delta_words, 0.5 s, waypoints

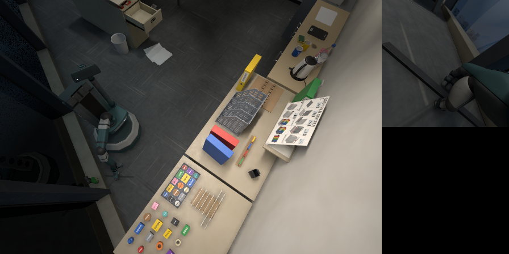R -828 2271 222, 1 100 0, -4 0 -100, 36, tips 15 21 124, 21 72 126, 4 72 125. Base. Camera 2286, 3 93 36, 100 -3 0

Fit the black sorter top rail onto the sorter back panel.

R down 1 close 24t500508500i500491500m500492500 B500500500
